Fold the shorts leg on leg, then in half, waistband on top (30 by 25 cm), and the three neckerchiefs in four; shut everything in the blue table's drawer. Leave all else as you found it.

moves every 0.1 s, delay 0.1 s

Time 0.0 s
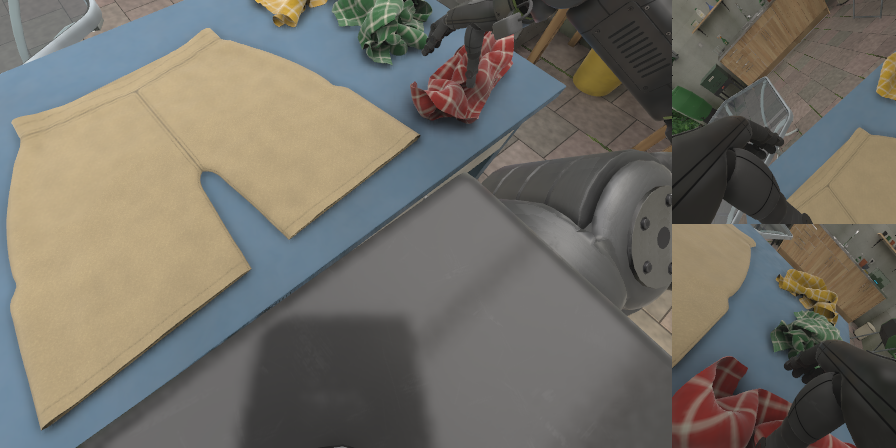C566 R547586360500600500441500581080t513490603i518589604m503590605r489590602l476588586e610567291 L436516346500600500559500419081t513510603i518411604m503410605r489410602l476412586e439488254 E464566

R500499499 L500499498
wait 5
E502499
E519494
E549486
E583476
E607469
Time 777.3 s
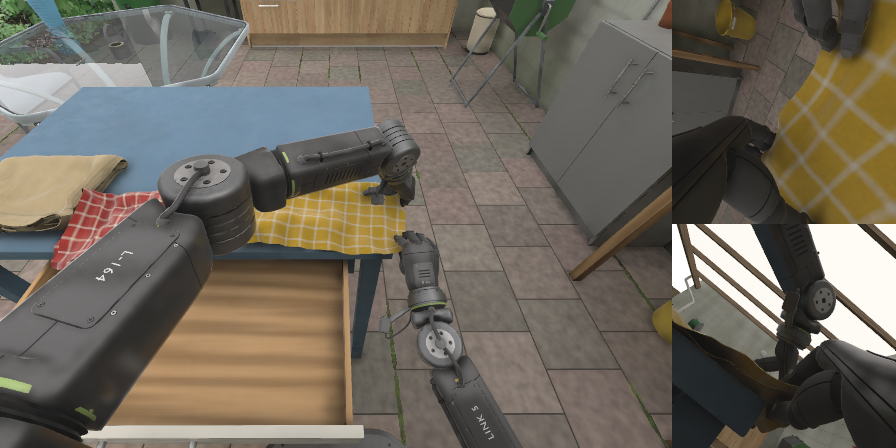C550 R532619338491541591496409541000t513531606i519542605m504540606r489538602l476540592e567627220 L527619369460580544409458495076t513505604i518416605m504417605r489416602l477416588e463563310 E500550

L498490499
hold
hold
hold
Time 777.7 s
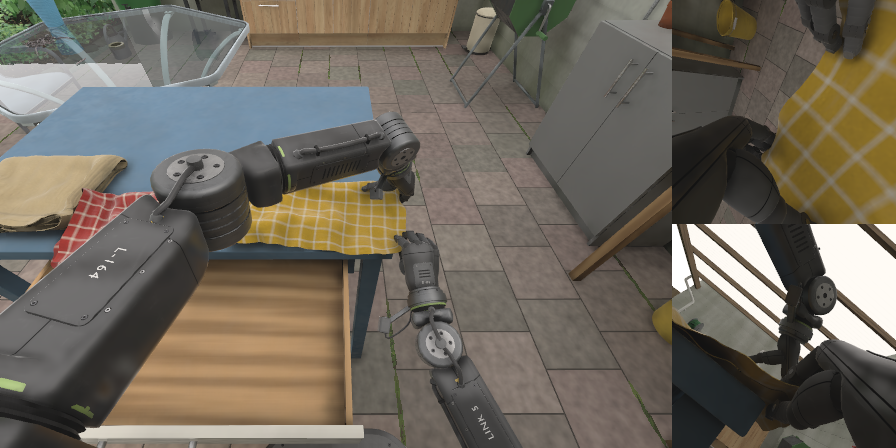C550 R532619338491541591496409541000t513531606i519542605m504540606r489538602l476540592e567627220 L527617369460580544409458494076t513505604i518416605m504417605r489416602l477416588e462562310 E500550

hold
L500497499500500502500
L501495499500500503500
L502493498501499505500
L502492498501499506500
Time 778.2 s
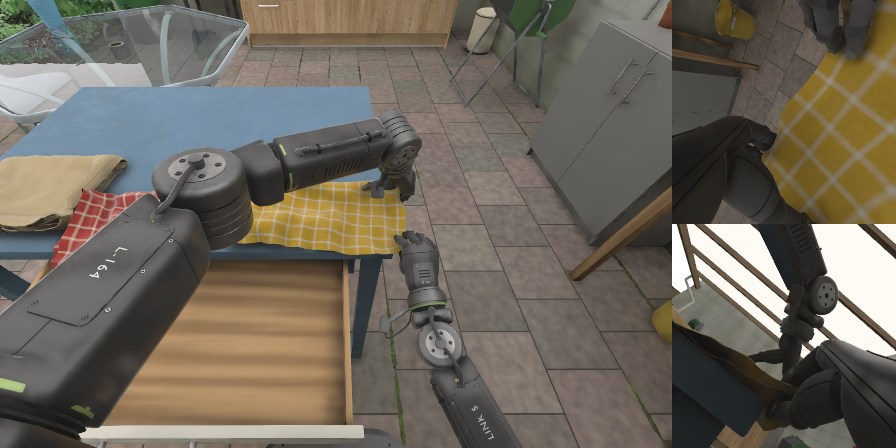C550 R532619338491541591496409541000t513531606i519542605m504540606r489538602l476540592e567627220 L527616369459580544410456494076t513505604i518416605m504417605r489416602l477416588e464561310 E500550

L502491498501499507500
L502490499501499508500
L503490498501499508500
L503491499501499507500
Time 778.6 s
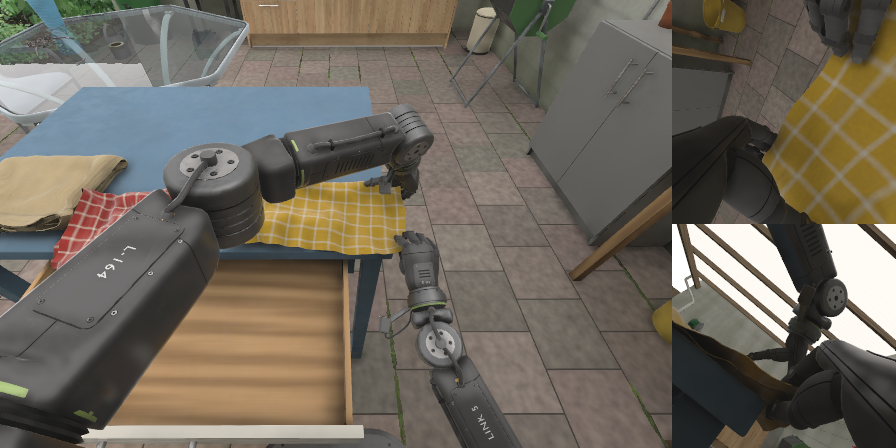C550 R532619338491541591496409541000t513531606i519542605m504540606r489538602l476540592e567627220 L528613369452575544414449493076t513505604i518416605m504417605r489416602l477416588e469559309 E500550

L502492498500499506500
L501493499500499505500
L500495499500500504500
L500497499
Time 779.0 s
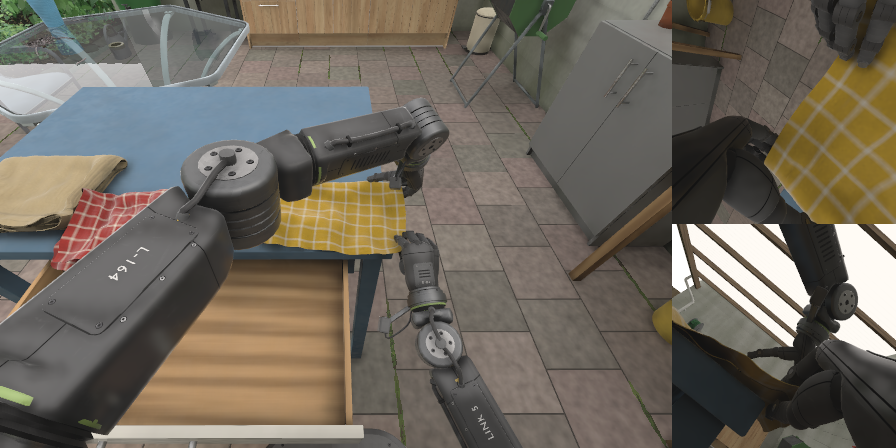C550 R532619338491541591496409541000t513531606i519542605m504540606r489538602l476540592e567627220 L528611369446572544418443492076t513505604i518416605m504417605r489416602l477416588e474557307 E500550

hold
hold
L500500499t500497500i500503500m500503500r500503500l500501500
L501501499500500499500t500494500i500506500m500505500r500505500l500502501
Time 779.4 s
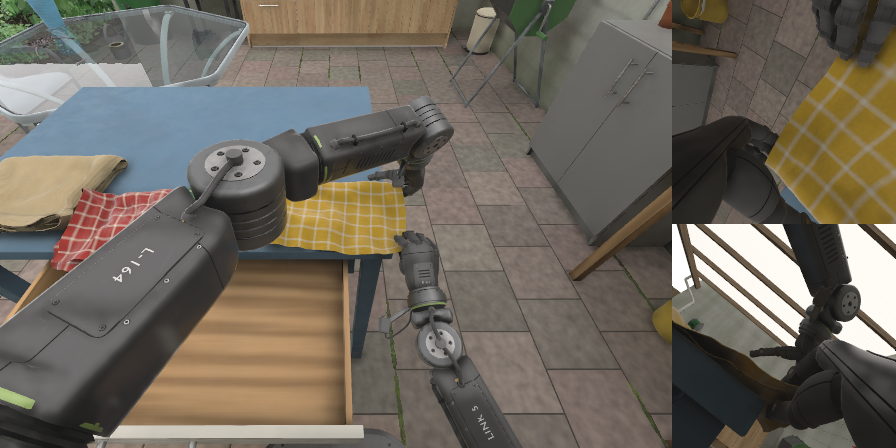C550 R532619338491541591496409541000t513531606i519542605m504540606r489538602l476540592e567627220 L529610369445571544419442492075t513504604i518417605m504417605r489417602l477417588e474557307 E500550

L502501499m500505500r500505500l500501501
L502501499t500495500i500505500m500505500r500505500l500503501
L502501499500500499500t500495500i500505500m500505500r500505500
L502501500t500495500i500505500m500505500r500505500l500505502
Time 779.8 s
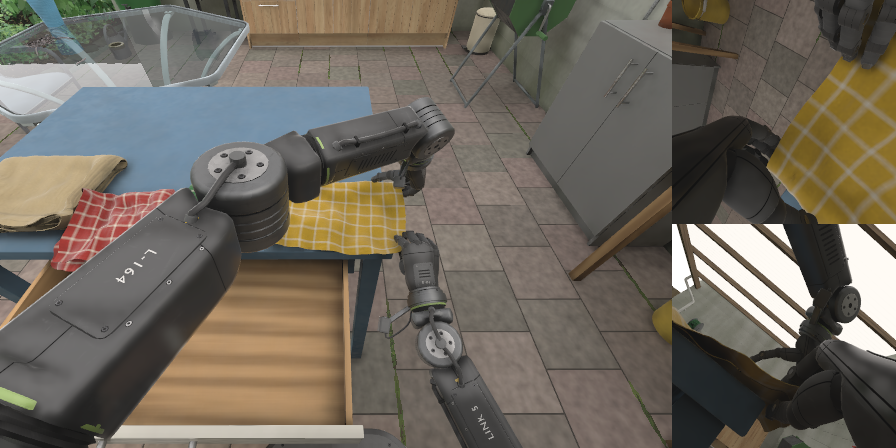C550 R532619338491541591496409541000t513531606i519542605m504540606r489538602l476540592e567627220 L530611369446571544418443492061t513497604i518425605m504424605r489424602l477421590e475558307 E500550

L502501500500500498500t500495500i500505500m500505500r500505500l500506501
L502501499t500495500i500505500m500505500r500505500l499505501
L501501499t500495500i500505500m500505500r500505500l499504500
L501501499501500499500t500495500i500505500m500505500r500505500l499500499
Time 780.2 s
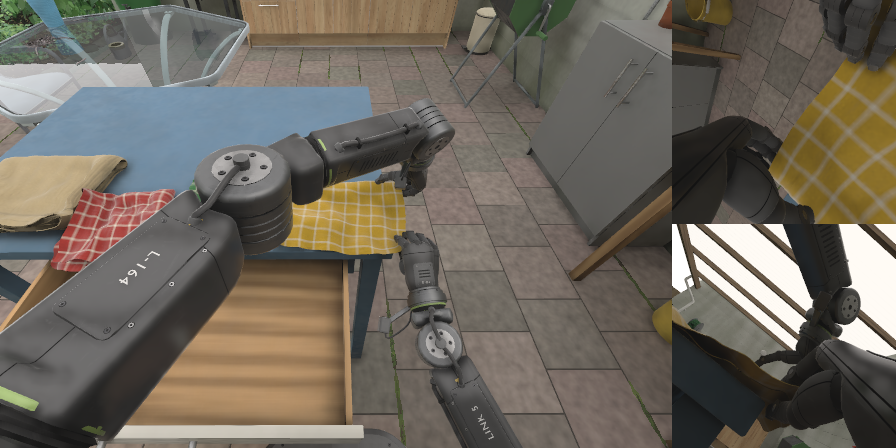C550 R532619338491541591496409541000t513531606i519542605m504540606r489538602l476540592e567627220 L531612369447572544417444492048t513491604i517431605m504430605r489430602l477431593e476558306 E500550

L501501499t500496500i500505500m500505500r500505500l499498498
L502501499500500499500t500496500i500505500m500505500r500505500
L502501500t500496500i500505500m500505500r500505500
L502501500500500498500t500496500i500505500m500505500r500505500l500503500
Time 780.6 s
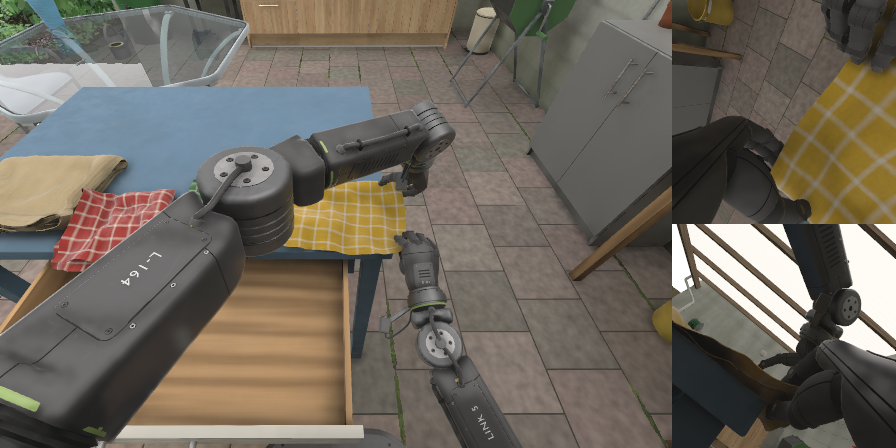C550 R532619338491541591496409541000t513531606i519542605m504540606r489538602l476540592e567627220 L532612369448573544417445492037t513486604i517437605m504437605r489436602l477429592e477559306 E500550

L502502499t500496500i500505500m500505500r500505500l500506500
L502502499t500496500i500505500m500505500r500505500
L502502499500501499500t500496500i500505500m500505500r500505500l500504500
Lt500496500i500505500m500505500r500505500l500505500
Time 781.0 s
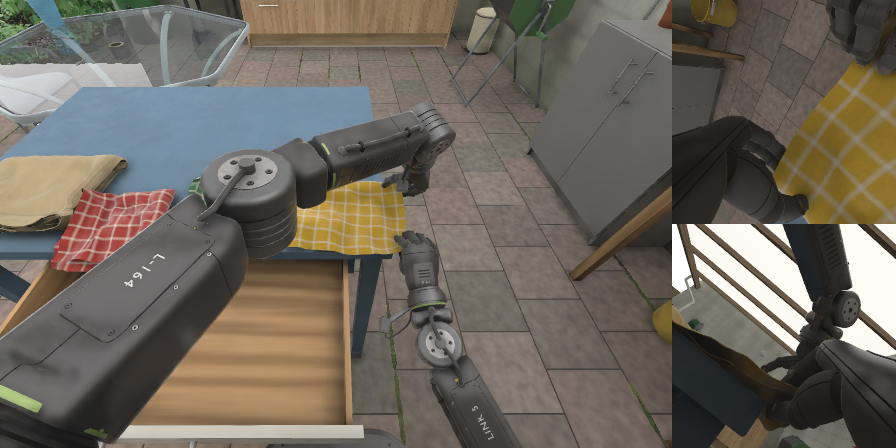C550 R532619338491541591496409541000t513531606i519542605m504540606r489538602l476540592e567627220 L533613369449573544416446492026t513482604i517444605m504443605r489442602l477436592e478559306 E500550

L502501499500500499500t500496500i500505500m500505500r500505500l500505500
L501501499500500499500t500496500i500505500m500505500r500505500l500505500
L502501499t500495500i500505500m500505500r500505500l500505500
L502501499500500499500t500495500i500505500m500505500r500505500l500505500
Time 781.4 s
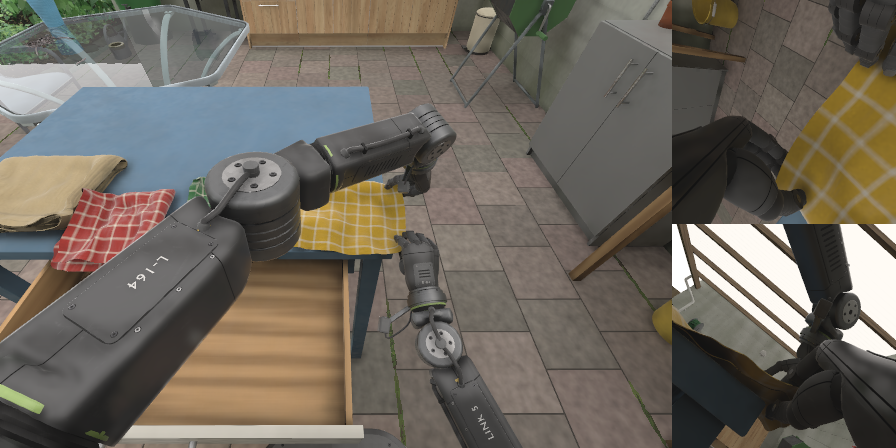C550 R532619338491541591496409541000t513531606i519542605m504540606r489538602l476540592e567627220 L533614370450574544416447493015t513477605i517450605m504449605r489449602l477442592e478560305 E500550

L502501500500500498500t500495500i500505500m500505500r500505500l500505500
L501501500t500495500i500506500m500505500r500505500l500505500
L501501500t500495500i500506500m500506500r500505500l500505500
L502501499500500499500t500495500i500506499m500506500r500506500l500505500
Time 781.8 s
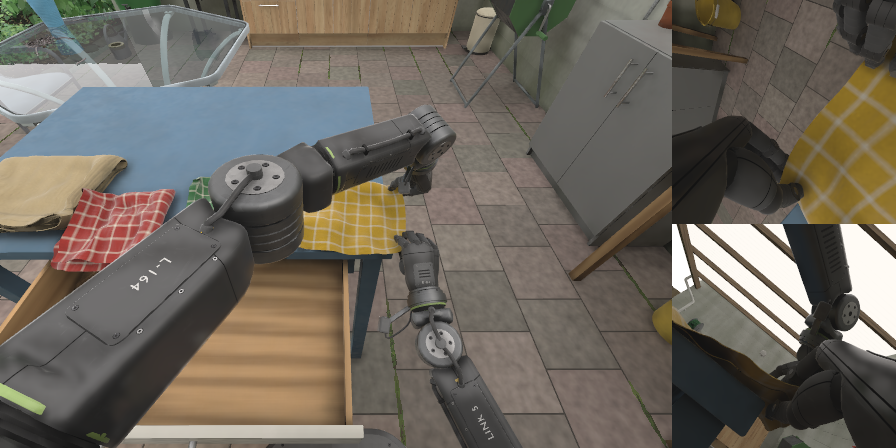C550 R532619338491541591496409541000t513531606i519542605m504540606r489538602l476540592e567627220 L534615370451575544415448493002t513471605i517456606m504456606r489455602l477449592e479560305 E500550

L502501499t500495500i500506499m500506500r500506500l500505500
L502501499500500499500t500494500r500505500l500505500
Lt500493499m500503499l500505500
Lt500493499i500502499m500501499l500506500
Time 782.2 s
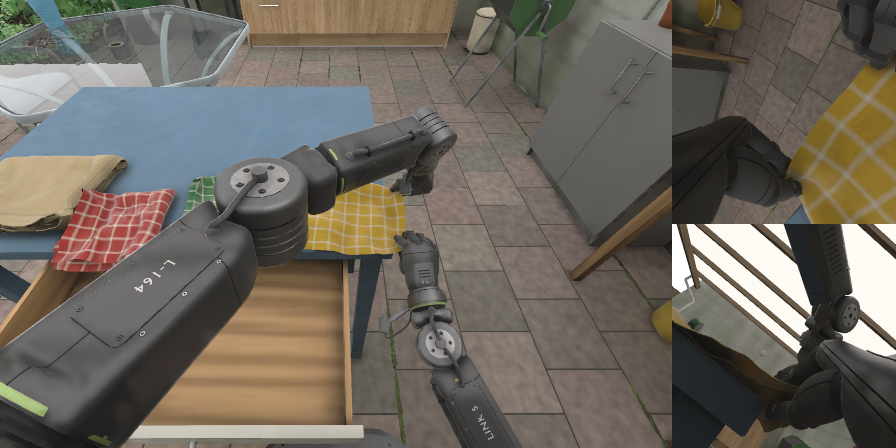C550 R532619338491541591496409541000t513531606i519542605m504540606r489538602l476540592e567627220 L535615370451575544414449493000t513469606i518458605m504460606r489461603l476455592e481561304 E500550

Lt501490497i499504499m500504498l500505500
Lt501485494i499508497m500505497
Lt502481492i498511496m500506497
hold
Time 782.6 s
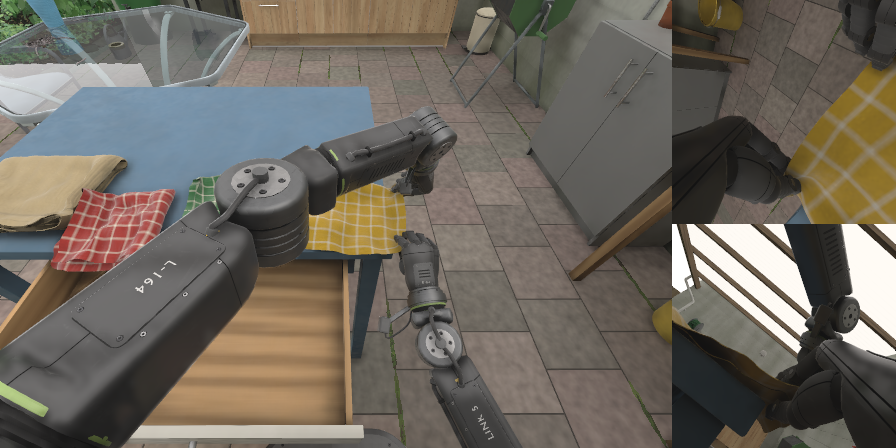C550 R532619338491541591496409541000t513531606i519542605m504540606r489538602l476540592e567627220 L535615370451575544414449493000t512466605i518457606m503461605r489461603l476460592e481561304 E500550

hold
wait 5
R499499499 L499498499500500499500
R499495499500499497500e501500501 L498494499500500498500
R498491499500497495500e501500501 L497490499500500496500
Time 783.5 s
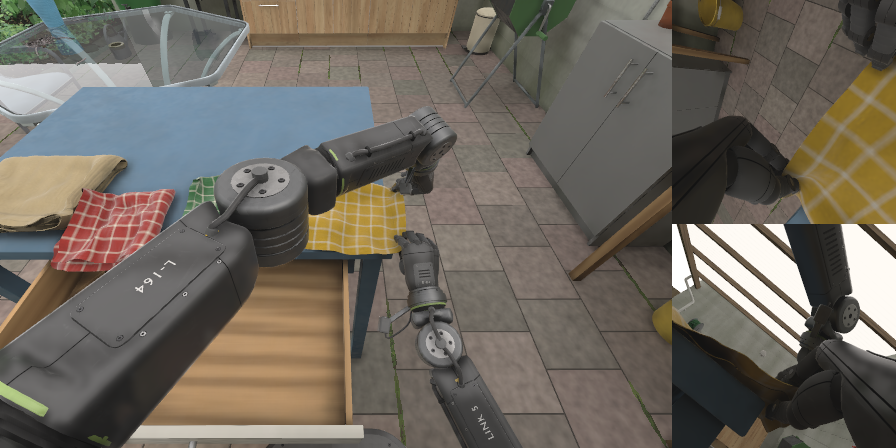C550 R532618338491541591495409541000t513531606i519542605m504540606r489538602l476540592e567627220 L535615370452576544414450493000t512466605i516457606m502462605r489461603l476460592e480561304 E500550

R497486500500495492500e502500502 L496485499499500495500
R497482500501494491500e514498508 L494482499499500494500
R495479500502493489500e534494517 L493480499498500493500
R494479499501492488500e551488527 L491479499498500492500
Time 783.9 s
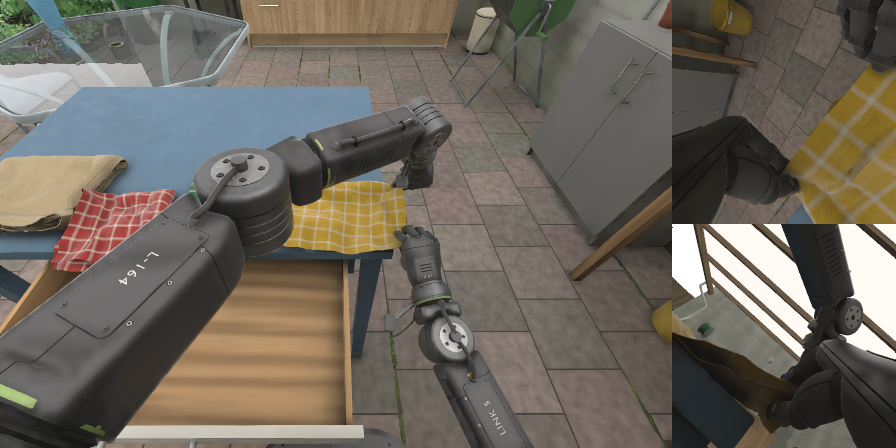C550 R531613338489541590484410540000t513531606i519542605m504540606r489538602l476540592e571626222 L534610370457579543411455493000t512465605i516457606m502462605r489461603l476460592e474559307 E500550

R492478499501492487500e558483534 L489478499498500491500
R491478499500491486500 L486477500499499491500
R487478499501491486500 L482476500499499491500e465490508
R484477500501490485500 L479476500498499490500
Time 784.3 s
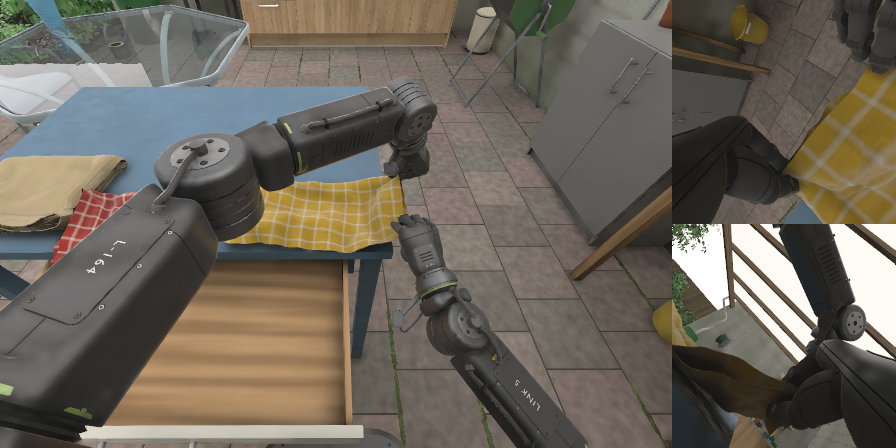C550 R528606338487543590467413536000t513531605i519542605m504540606r489538602l476540592e590620234 L531603370465584542407464493000t512466605i516457606m502462605r489461603l476460592e463556310 E500550

R481477500501490485500 L476477500498500490500
R479476500500490484500 L473478500498500490500
R477477500500490484500 L470479500498500490500
R475478499500490484500 L469480500498499490500
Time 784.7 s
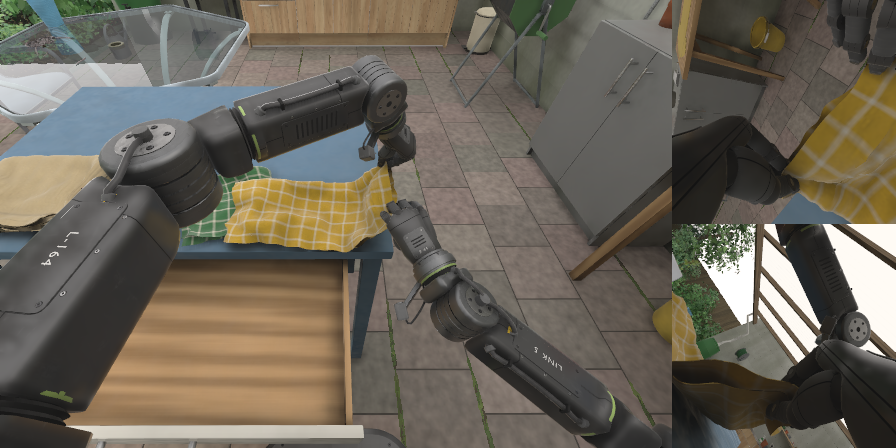C550 R522598338485545588448420531000t513532605i519542605m504540606r489538602l476540592e601610249 L523595370475588540403475494000t512466605i516457606m502462605r489461603l476460592e450554312 E500550

R473480500501489484500 L467482500497499490500
R471480500501489484500 L466483500498499491500
R469482500501489484500 L464485500498500491500
R468483500501490484500 L463486501498500491500
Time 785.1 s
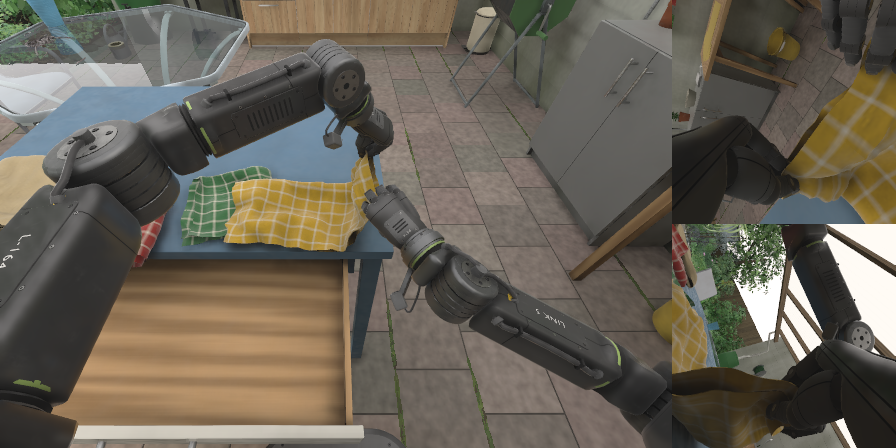C550 R513592339483547587431431523000t513532605i519542605m504540606r489538602l476540592e603602265 L512590370484591538401485494000t512466605i516457606m502462605r489461603l476460592e437555311 E500550

R467485499501490484500 L463488501498500490500
R466487500500490484500 L463490501498500490500e464504491
R466489500500490485500 L463492500498500491500e466505490
R466490500500490485500 L463493500498499492500
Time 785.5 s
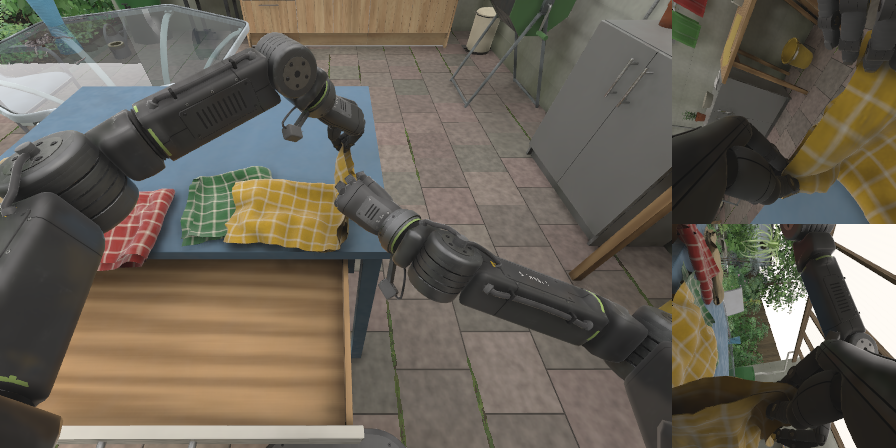C550 R502588339482549585418445515000t513532605i519542605m504540606r489538602l476540592e599594279 L501586371495593536400496494000t512466605i516457606m502462605r489461603l476460592e425556309 E500550

R467492500501490486500 L465494500498499492500
R468494499501491486500 L466496500498499492500
R469496500501492487500 L467498500498500492500
R470497499500492487500e478475529 L468499500499500493500
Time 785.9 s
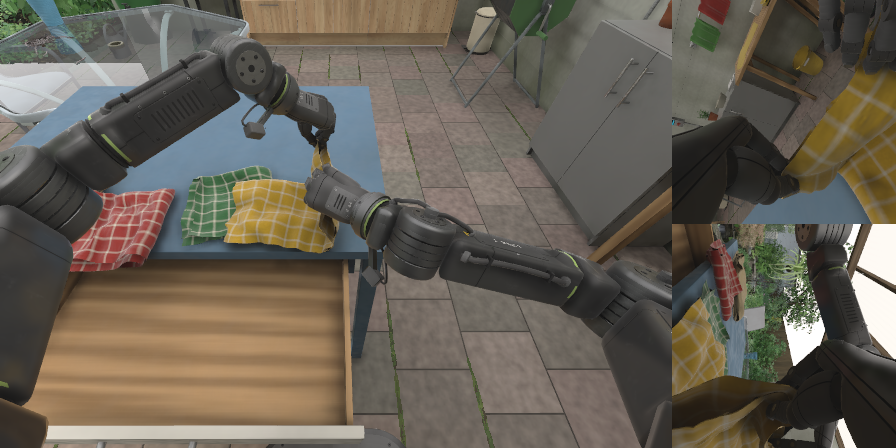C550 R491586339482551584409459505000t513532605i519542605m504540606r489538602l476540592e593587290 L490585371503594534400506493000t512466605i516457606m502462605r489461603l476460592e415559305 E500550

R472498500500492488500 L470500500499500493500
R475499500500492489500 L473500500499500493500
R477500500500493490500 L475501500499500494500
R479501499500494491500 L477502500499500495500
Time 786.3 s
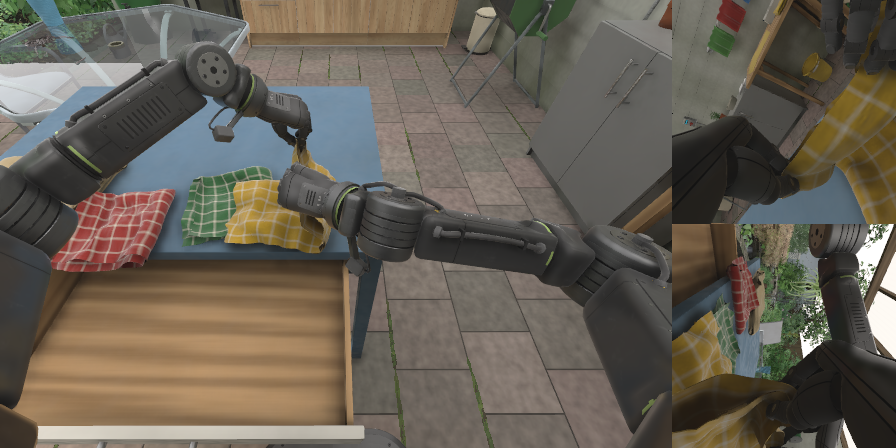C550 R482586340482554582404472497000t513532605i519542605m504540606r489538602l476540592e586580298 L481586372511594532401514493000t512466605i516457606m502462605r489461603l476460592e409563301 E500550

R481501499500495491500 L479502500499500495500
R484501499501495493500 L483502500499500496500
R489500499501497495500 L489501500
R495500499500498498500 L495500499
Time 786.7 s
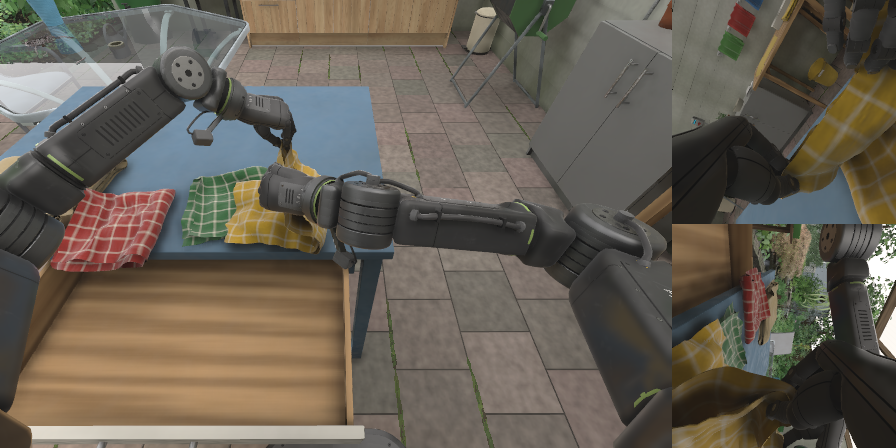C550 R477587340482555582402480492000t513532605i519542605m504540606r489538602l476540592e581576302 L475586372515594531402518493000t512466605i516457606m502462605r489461603l476460592e406565298 E500550

hold
hold
hold
hold
hold
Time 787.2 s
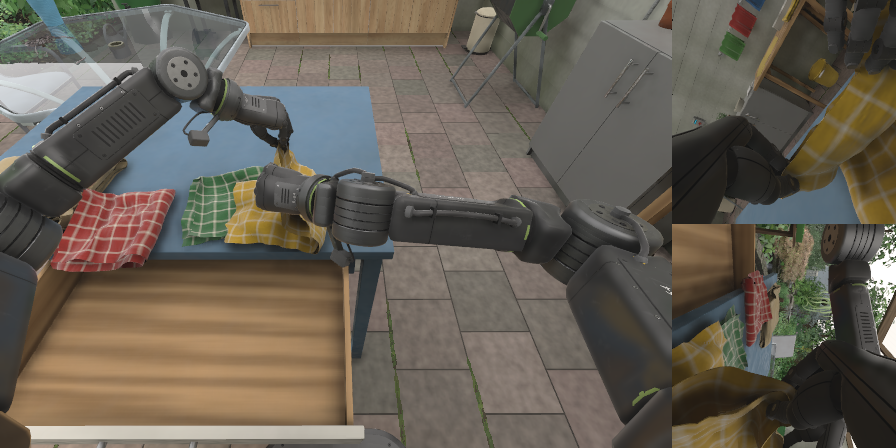C550 R476587340482555581402481491000t513532605i519542605m504540606r489538602l476540592e580576302 L474586372515594531402518493000t512466605i516457606m502462605r489461603l476460592e405565298 E500550

hold
L501499499
L502499499
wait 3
R495500499500499497500 L495500499499500498500
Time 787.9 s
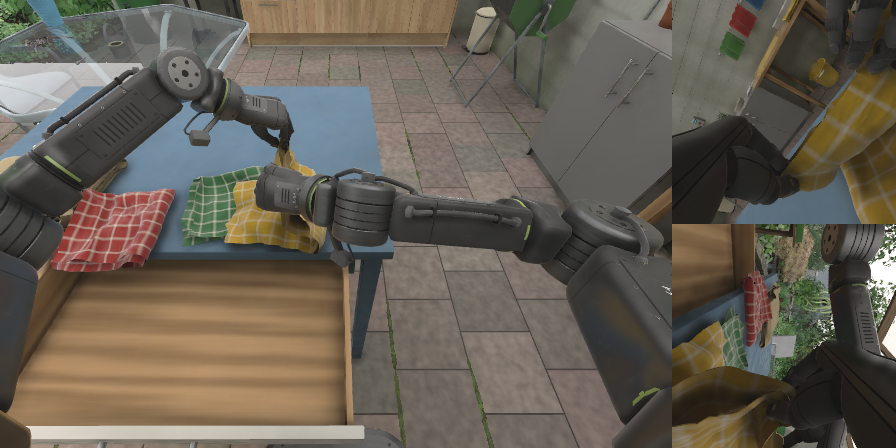C550 R476587340482555581402481491000t513532605i519542605m504540606r489538602l476540592e580576302 L474586372515594531402518493000t512466605i516457606m502462605r489461603l476460592e405565298 E500550

R490501499500497495500 L489502499499500497500
R484503499501495492500 L483504499499499495500
R480504500501494491500 L479505500499499494500
R478506500501493489500 L476506500499499493500
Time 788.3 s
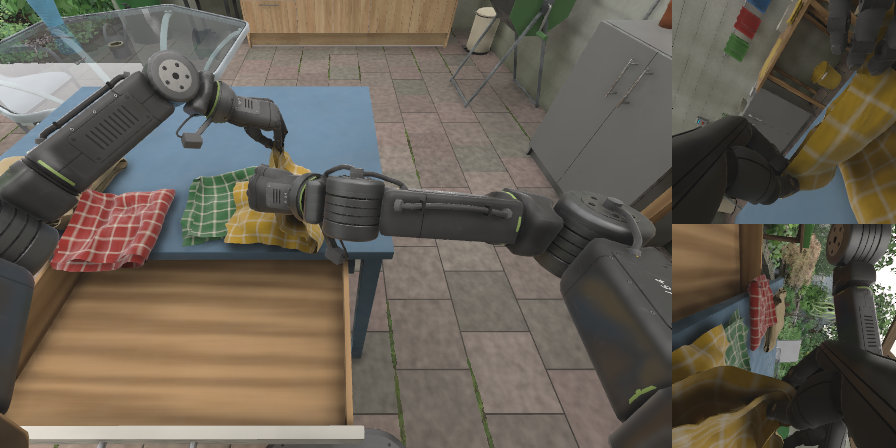C550 R472588340482556581402488487000t513532605i519542605m504540606r489538602l476540592e576572305 L470588372519593530403523492000t512466605i516457606m502462605r489461603l476460592e403567296 E500550

R477508500500492488500 L475508500499500493500e490506491
R476509499500492487500 L474510500499500493500e491508491
R476511499501491487500 L474511500498500492500e492509490
R477513499501491486500 L473513500498500491500
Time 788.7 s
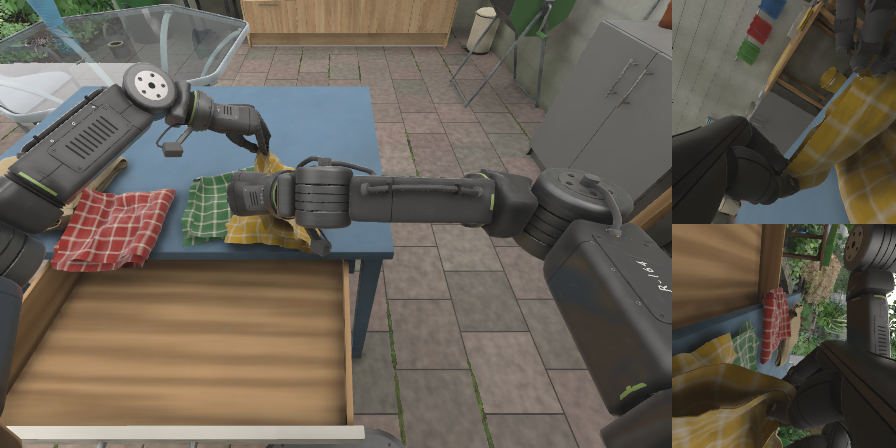C550 R464591340483558580403503478000t513532605i519542605m504540606r489538602l476540592e567566309 L461591373527592529405531491000t512466605i516458606m502462605r489461603l476460592e400569293 E500550

R478514500501491486500 L474515500498500491500
R480515500500491486500 L476516500499499491500
R482516500500491486500 L479517500499499492500
R485516499500491487500 L483517499498499492500
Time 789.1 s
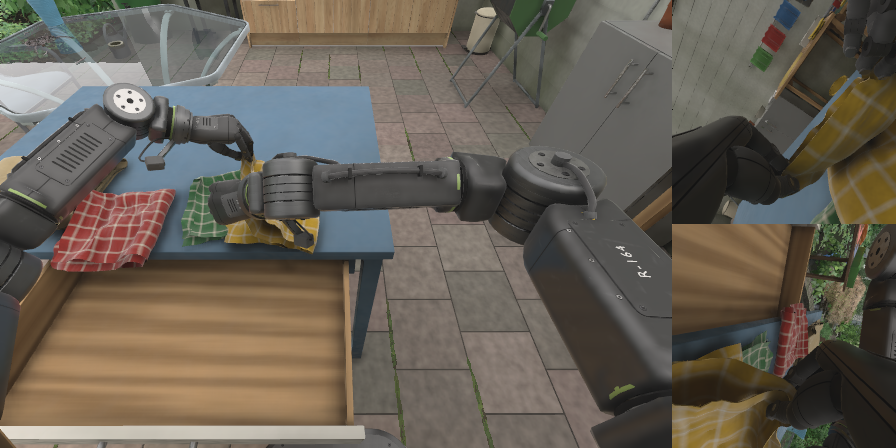C550 R457597340485561578407518468000t513532605i519542605m504540606r489538602l476540592e558561311 L453596373537589527409541490000t512466605i516458605m502462605r489461603l476460592e398574290 E500550

R488515499501492487500 L486516499498500493500
R491514499501493489500 L489515499499500493500
R493512499501495491500 L491512499499500494500
R496508499500496495500 L494508499
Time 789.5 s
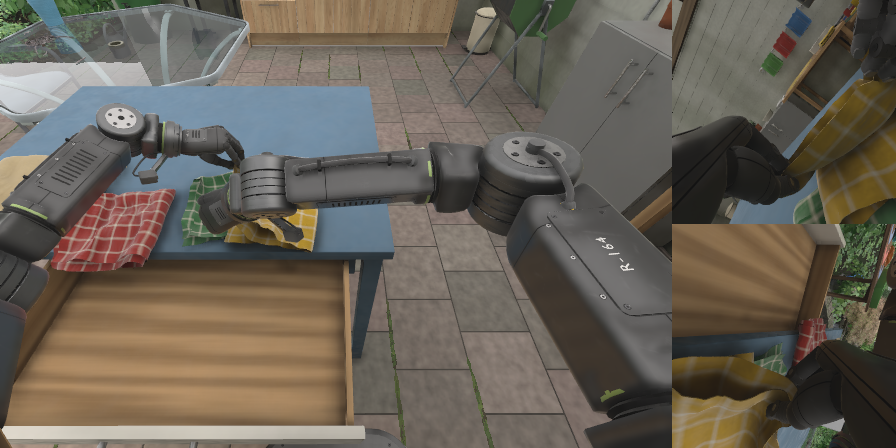C550 R453602341487562578414531460000t513532605i519542605m504540606r489538602l476540592e551558311 L449601373544586526413548489000t512466605i516458605m502462605r489461603l476460592e398578289 E500550

R498504499500498497500
L500501499
hold
hold
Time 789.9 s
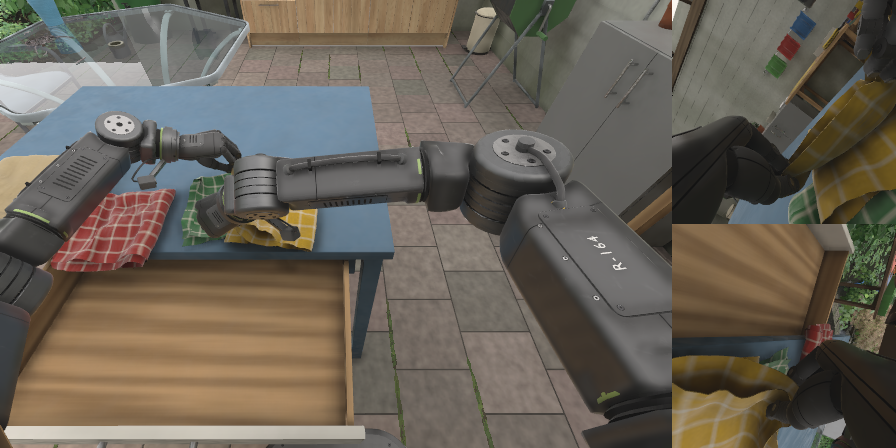C550 R452603341487562577415533459000t513532605i519542605m504540606r489538602l476540592e550557311 L448602373545585525414549489000t512466605i516458605m502462605r489461603l476460592e399578289 E500550

hold
hold
R502499499
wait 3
R501502498e500498500 L501501499
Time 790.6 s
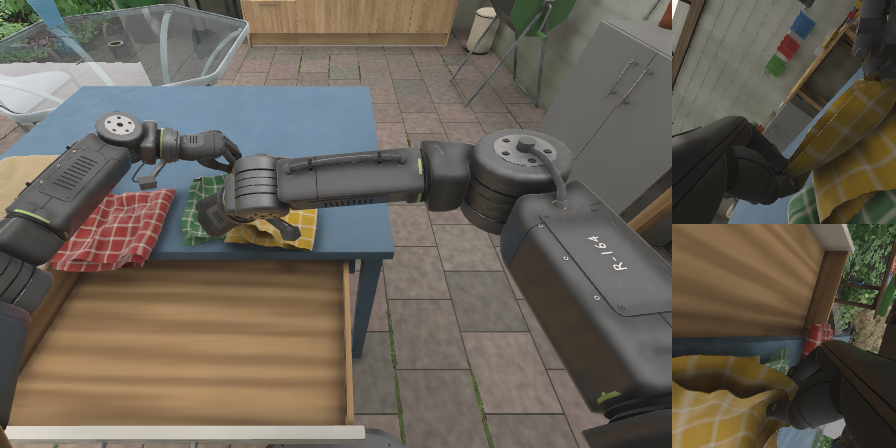C550 R452603341487562577415533459000t513532605i519542605m504540606r489538602l476540592e550557311 L448603373545586525414549489000t512466605i516458605m502462605r489461603l476460592e399578289 E500550

R501505498 L500503499
R500508498 L500505500
R499509498 L499507500
R499510498500499499500 L499508500500500499500
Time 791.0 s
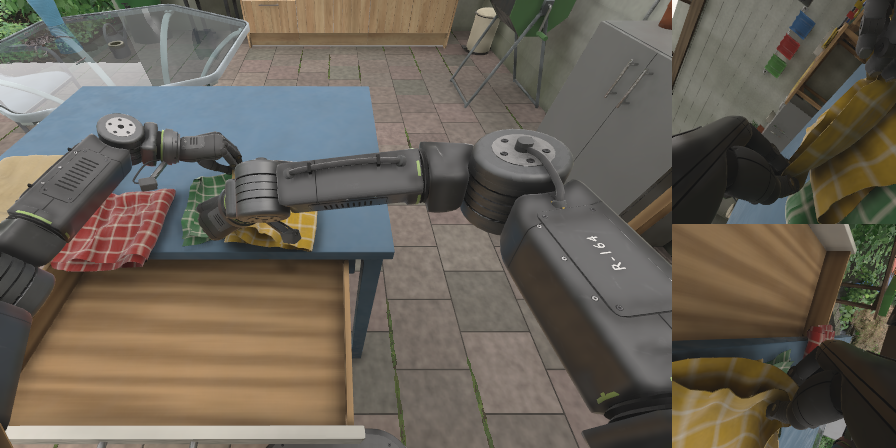C550 R452605340487562577415533459000t513532605i519542605m504540606r489538602l476540592e549558311 L448604373545585526414549489000t512466605i516458605m502462605r489461603l476460592e399579289 E500550

R499511498 L499509499
R499512498 L499508499
R499511498500500499500 L499508500
R500510498 L499507500
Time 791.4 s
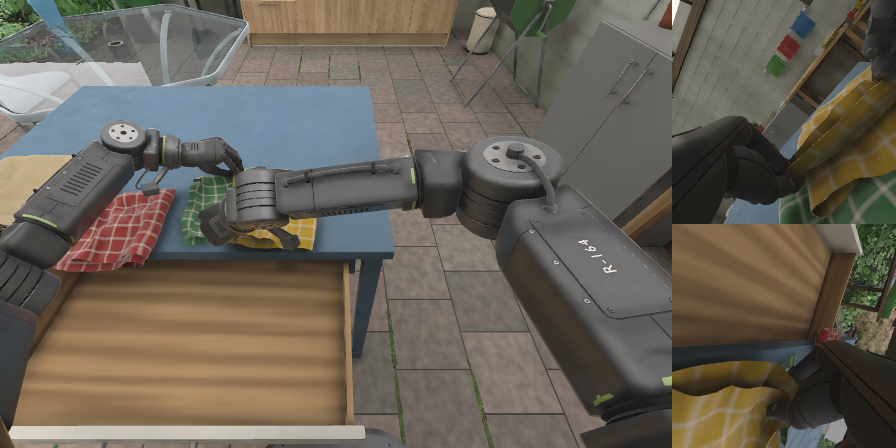C550 R451609340487562577416534458000t513532605i519542605m504540606r489538602l476540592e548560311 L447607373546585525414550489000t512466605i516458605m502462605r489461603l476460592e400580289 E500550

R500508498 L499506500
L500504499
hold
hold
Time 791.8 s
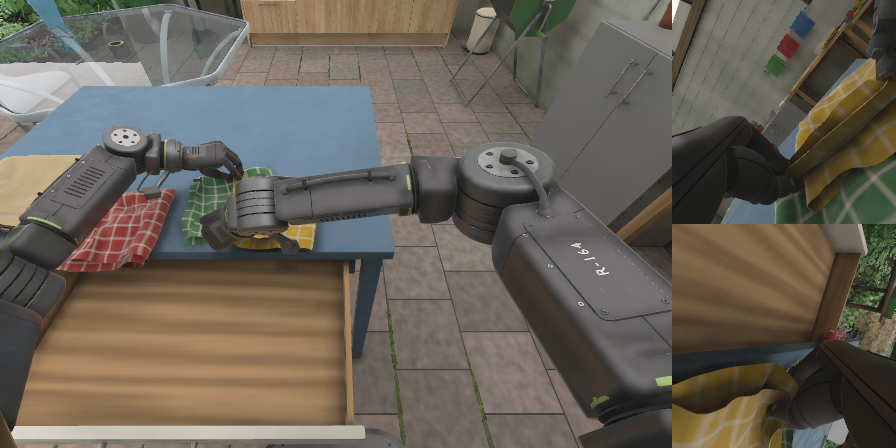C550 R451611340487562577416535458000t513532605i519542605m504540606r489538602l476540592e548561311 L447609374546585525414550489000t512466605i516458605m502462605r489461603l476460592e401581289 E500550

hold
Rm500494497
R501498499t501512495i498497498m500500498r500505501l499504501
Rt500498498i499509501m500511500r498516502l498511501
R501497499t500489499i500515500m500515500r499517501l500518500
R501497498t500486500i499516500m500513499r500514499
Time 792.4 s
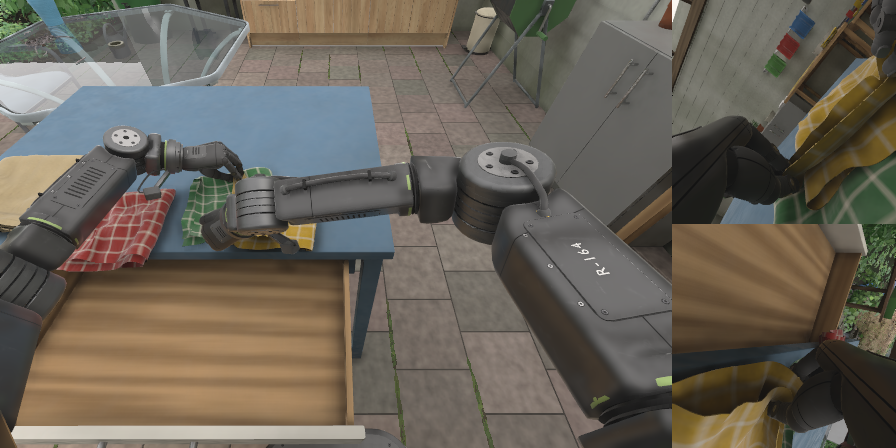C550 R451611340487562577416535458007t513530604i518550606m503549606r488551603l475551593e548561311 L447609374546585525414550489000t512466605i516458605m502462605r489461603l476460592e401581289 E500550

R501497499i499510499m500510499r502508499
R501497499t500496501i499503500m500505500r501504499l501504499
hold
R501498499
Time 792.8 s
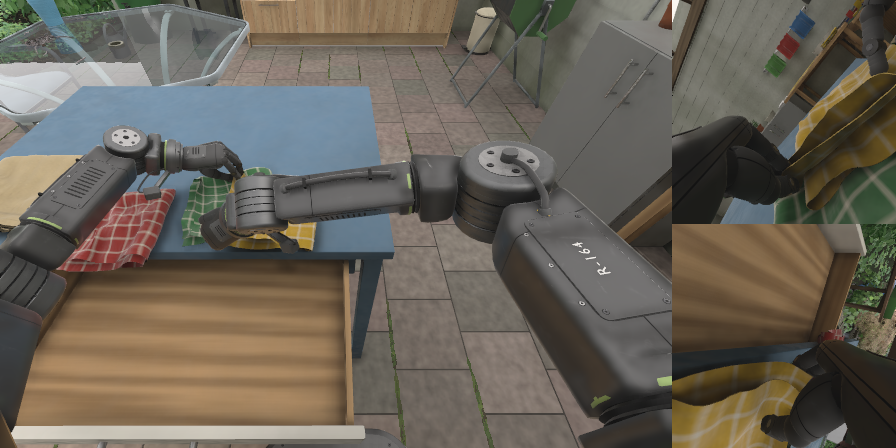C550 R451610340487562577416535458026t513520605i517559606m503558605r489559602l477560591e548560311 L447609374546585525414550489000t512466605i516458605m502462605r489461603l476460592e401581289 E500550

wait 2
R500497496
R500495494
R500492491
R501490489
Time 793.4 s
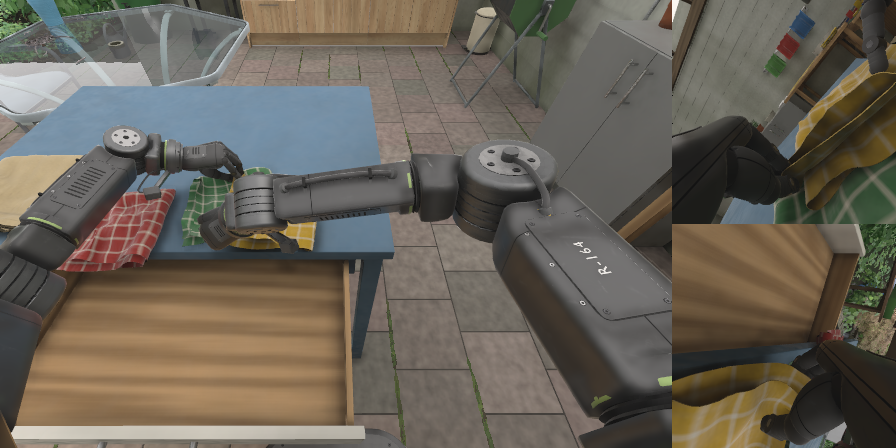C550 R451609339487562577416534458026t513520605i517558606m503559605r489559602l477560591e548560311 L447609374546585525414550489000t512466605i516458605m502462605r489461603l476460592e401581289 E500550

R501489487
R500489486
R500489486
R500489487
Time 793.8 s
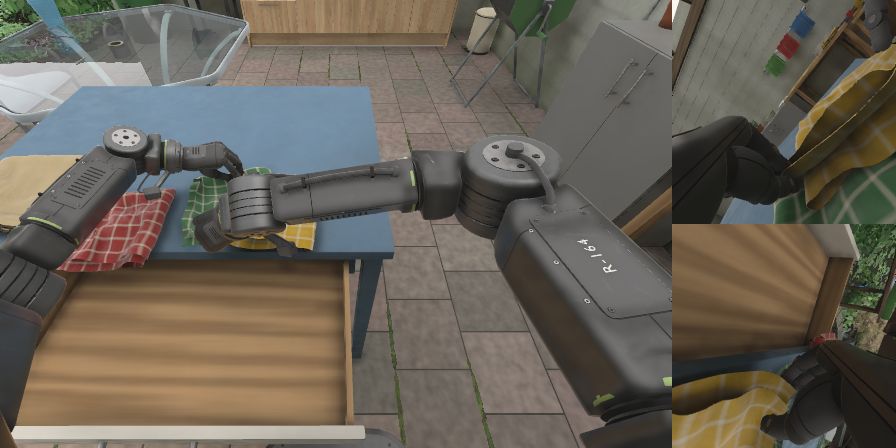C550 R451606335487562577416535458026t513520605i517558606m503559605r489559602l477560591e548558311 L447609374546585525414550489000t512466605i516458605m502462605r489461603l476460592e401581289 E500550

R500490489
R501492490
hold
R501497496
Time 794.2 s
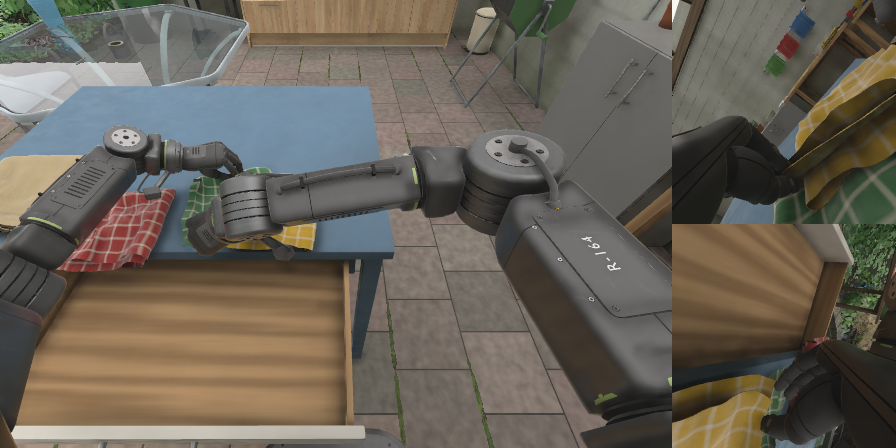C550 R451603331487562577416534458026t513520605i517558606m503559605r489559602l477560591e548557311 L447609374546585525414550489000t512466605i516458605m502462605r489461603l476460592e401581289 E500550

hold
hold
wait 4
R503497498499502502500 L500499499t502486494i501508497m502503498r500499500l500499500
R505495497498504504500 Lt501496497i501500499m501495499r499492500l498494501
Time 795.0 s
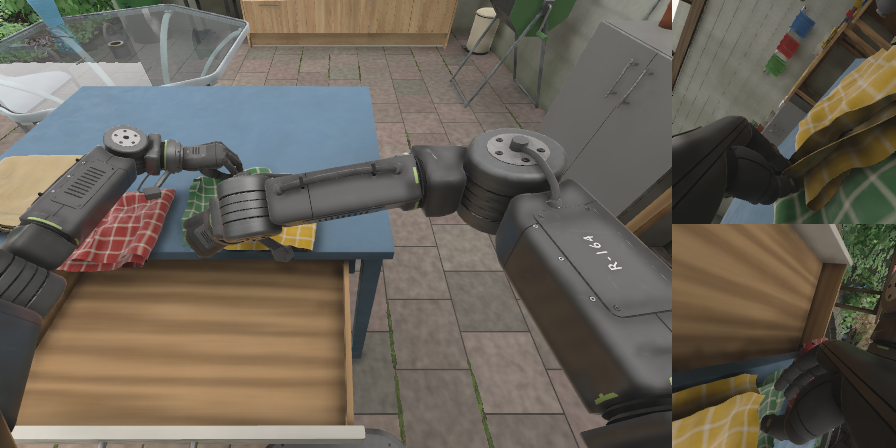C550 R451603331487562577416534458026t513520605i517558606m503559605r489559602l477560591e548557311 L447609374546585525414550489000t512466605i516458605m502462605r489461603l476460592e401581289 E500550

R507493495497508507500 L499498499t500508499i501489500m500487500r499486501l499482501
R509492494496510509500 L499498499t500513500i500484500m500484500r500481501l500482500
R510491493495511510500 L498498499t500514501i500486499m500485501r501488500
R511491493494512511500 Lt500508500r501494499l501495499
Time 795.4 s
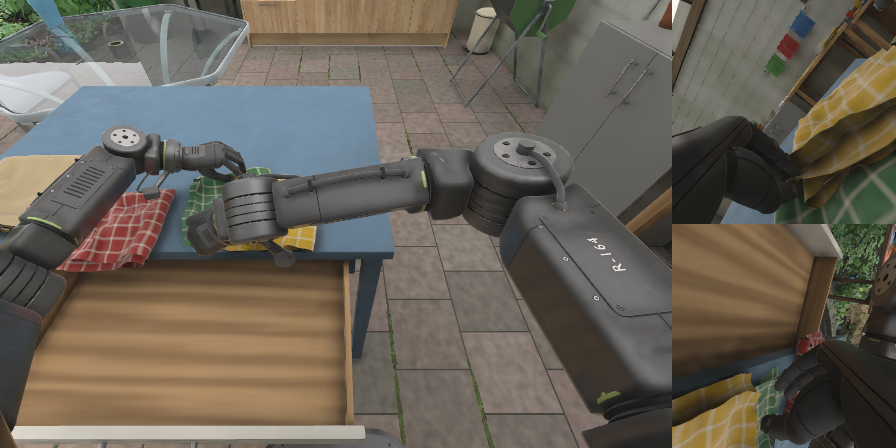C550 R453601330489564576410526465026t513520605i517558606m503559605r489559602l477560591e552560311 L446609374546585525414550489015t512474604i518447606m503448605r489445603l476443593e401581289 E500550

R511491493494512511500 L498499499t500502500m500496500l501499499
R510491494495512510500
R509492494496510509500 L499499498i500501500
R507493495496509507500 L499499498i500501500
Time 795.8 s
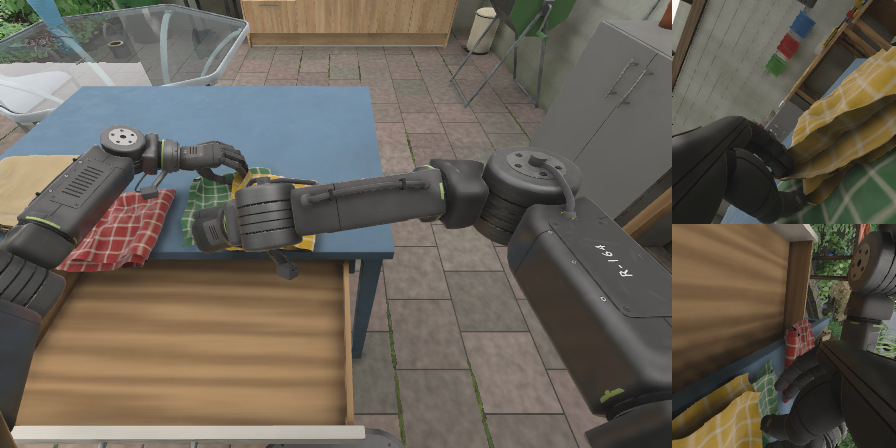C550 R456599328491568573404514475026t513520605i517558606m503559605r489559602l477560591e555563311 L446609374546585525414550489025t512479604i518442605m503442605r489442602l477441592e401581289 E500550

R505495496
R503497498499503503500
hold
hold
